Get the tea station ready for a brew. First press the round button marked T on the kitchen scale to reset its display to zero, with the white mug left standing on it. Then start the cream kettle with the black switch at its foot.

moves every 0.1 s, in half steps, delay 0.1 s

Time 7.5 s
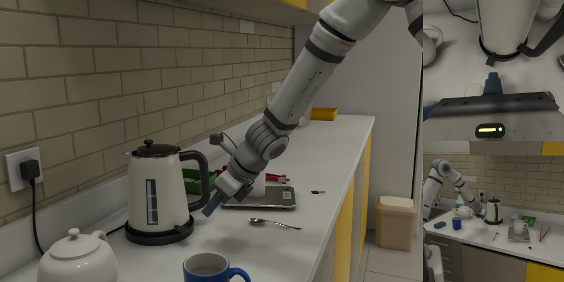C513 R494586460443578526541500591000e573470404

hold
hold
hold
R476508509
R453516519
R439528521
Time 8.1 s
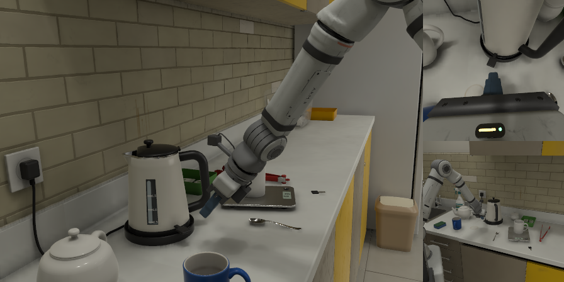C513 R492586460443578526541500591000e571471404

R443532521
R459532514
R474528509
R490524505
R498518502
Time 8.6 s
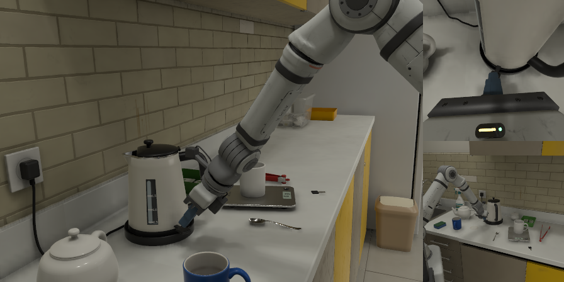C513 R480594464443578525540500591000e562479409

R500518500
R500518500
R500514500
hold
hold
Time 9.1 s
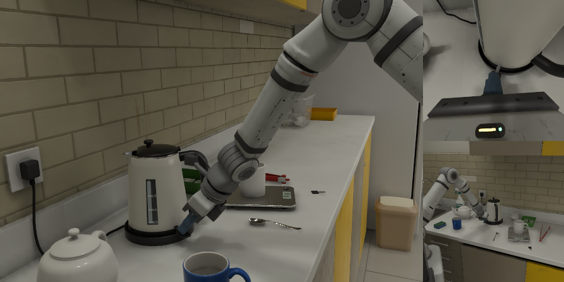C513 R479598464443578526540500591000e560482411

R504486500
R508468498500500498540
R518454493500500500540
R527452487500500500540
R535450484500500500540
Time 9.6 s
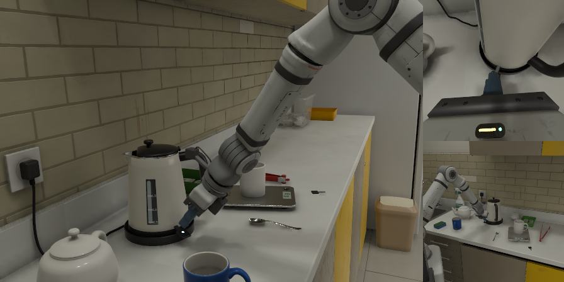C513 R481593464443578526540499591000e563478409

R539446482500500500540
R543446480500500500540
R545448480498500500540
R545450480498500500540
R547452479500500500540
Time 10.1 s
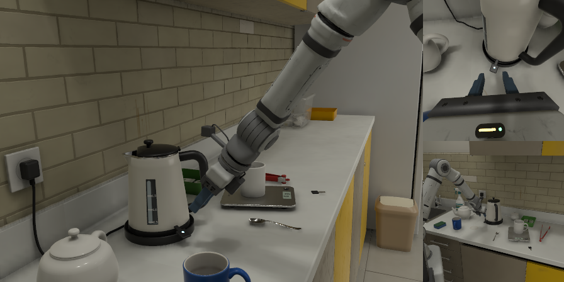C513 R491579459443578526540500591045e574468401

R543458482500500500540
R537466484500500498540
R527474489500500498538
R520482491
R510490493
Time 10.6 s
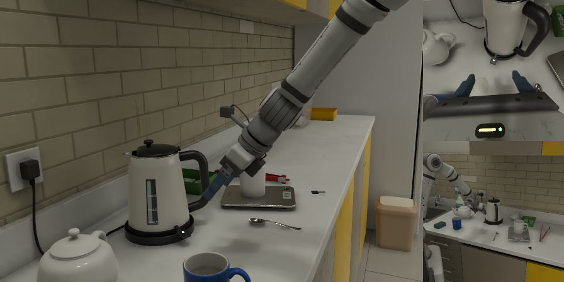C513 R501569455443578526541500591090e585461393

R504498498
hold
hold
hold
hold
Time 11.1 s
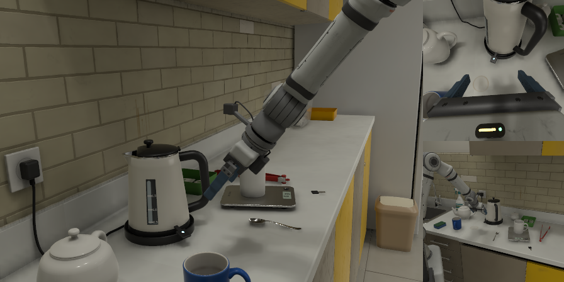C513 R502568454443578526541500591110e586460392

hold
hold
hold
hold
hold
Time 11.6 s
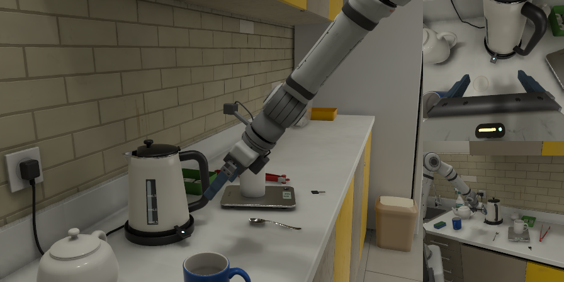C513 R502568454443578526541500591110e586460392

done
